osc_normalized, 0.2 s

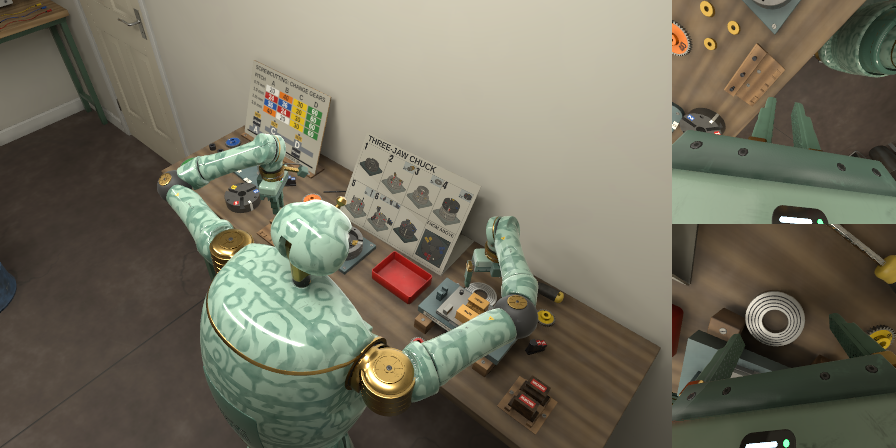R 620 -179 65, 0 0 -100, 69 -73 0, 110. L 329 373 214, 0 0 -100, -87 -50 0, 22. Base. Camera -302 -519 1212, 49 51 -71, 70 -72 -3

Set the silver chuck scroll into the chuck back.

[-0.041, 0.034, -0.005, 0.005, 0.001, -0.661, -1.00, 0.000, 0.000, 0.000, 0.000, 0.000, 0.000, 0.61, 0.000, 0.000, 0.000]
